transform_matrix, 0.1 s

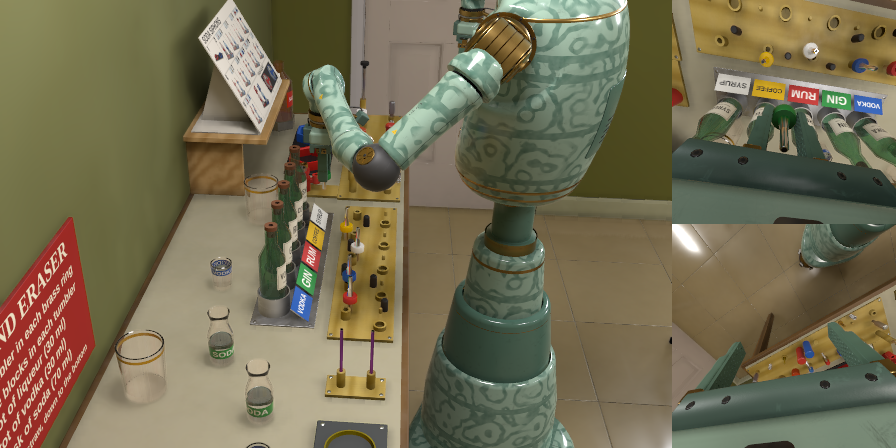R 255 -417 293, -1 1 -100, -1 100 1, 110. L 399 218 203, -1 0 -100, -27 96 0, 29. Base. Camera -301 1708 1011, 36 -79 -50, -91 -41 1
right matrix: -1.000 -0.005 -0.009 0.255 -0.005 1.000 0.005 -0.417 0.009 0.005 -1.000 0.293; gripper: 0.110
left matrix: -0.963 -0.271 -0.006 0.399 -0.271 0.963 -0.003 0.218 0.006 -0.001 -1.000 0.203; gripper: 0.029
base: 0.000 0.000 0.000

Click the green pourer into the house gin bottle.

right matrix: -1.000 -0.005 -0.009 0.256 -0.005 1.000 0.005 -0.417 0.009 0.005 -1.000 0.293
left matrix: -0.956 -0.292 -0.006 0.403 -0.292 0.956 -0.002 0.267 0.006 -0.001 -1.000 0.229; gripper: 0.019
